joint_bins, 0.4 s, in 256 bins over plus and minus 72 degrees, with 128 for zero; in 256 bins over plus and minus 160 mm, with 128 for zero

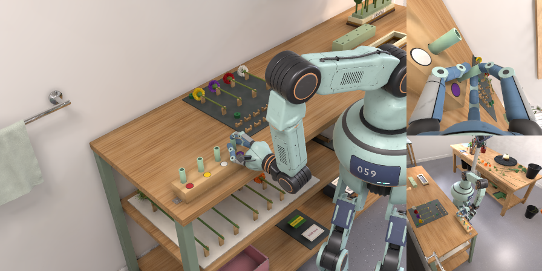R joints 30 60 124 79 -88 70, 168 -415 83, -33 -94 -1, -80 28 53, 16, tips 0 -17 146, 13 7 145, -14 8 146. Torso joints 273. Base. Camera 1223 197 1001, -67 -46 -59, -51 86 -10

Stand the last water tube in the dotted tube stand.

126 125 131 130 128 127 57 128 115 130 137 134 129 117 137 131 128 128 128 128
